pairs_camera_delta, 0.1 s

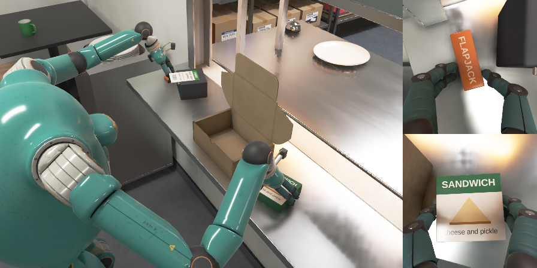R 217 159 1102, 35 46 82, 73 42 -54, 109, tips 0 -64 146, 12 62 147, -12 62 147. L -131 -256 1639, 42 66 62, 18 61 -77, 46, tips 0 31 146, 12 -31 147, -12 -34 147. Base. Camera 1737, -1 -78 -62

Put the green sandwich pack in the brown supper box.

R: position x=+0 y=+0 z=+0 grip=-9 thumb thumb_x=+0 thumb_y=+7 thumb_z=+1 index index_x=+0 index_y=-5 index_z=+0 middle middle_x=+0 middle_y=-6 middle_z=+0 | L: position x=+0 y=+2 z=+0 rotation rx=-0.4 ry=+0.0 rz=+0.0 grip=-2 thumb thumb_x=+0 thumb_y=+1 thumb_z=+0 index index_x=+0 index_y=-1 index_z=+0 middle middle_x=+0 middle_y=+6 middle_z=+0 | base forward=+0 left=+0 turn_left=+0.0
